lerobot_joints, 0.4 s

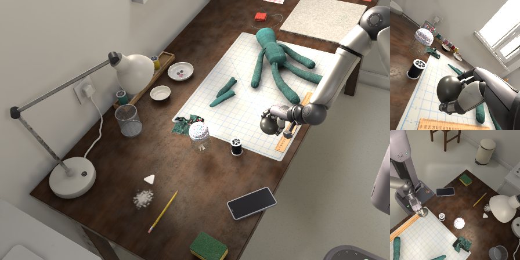R joints 132 39 25 132 29 62 -39, 489 -156 99, 31 5 -95, 88 -39 27, 39, tips 11 6 105, 12 78 106, 5 38 53, -8 37 47. Torso joints 703. Camera 108 692 1155, 43 -51 -75, -85 -51 -13
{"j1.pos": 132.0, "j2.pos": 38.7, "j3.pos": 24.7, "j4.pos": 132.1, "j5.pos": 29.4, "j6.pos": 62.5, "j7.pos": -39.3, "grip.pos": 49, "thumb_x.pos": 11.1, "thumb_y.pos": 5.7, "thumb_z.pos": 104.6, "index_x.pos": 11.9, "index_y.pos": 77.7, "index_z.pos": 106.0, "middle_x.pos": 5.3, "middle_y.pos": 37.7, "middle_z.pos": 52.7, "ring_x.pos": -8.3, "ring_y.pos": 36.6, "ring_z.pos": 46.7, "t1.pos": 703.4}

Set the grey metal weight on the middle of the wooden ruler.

{"j1.pos": 146.4, "j2.pos": 47.1, "j3.pos": 5.6, "j4.pos": 129.3, "j5.pos": 41.9, "j6.pos": 47.4, "j7.pos": -57.0, "grip.pos": 30, "thumb_x.pos": 14.9, "thumb_y.pos": 41.7, "thumb_z.pos": 96.6, "index_x.pos": 14.7, "index_y.pos": 43.9, "index_z.pos": 102.4, "middle_x.pos": 5.3, "middle_y.pos": 37.7, "middle_z.pos": 52.7, "ring_x.pos": -8.3, "ring_y.pos": 36.7, "ring_z.pos": 46.8, "t1.pos": 704.5}
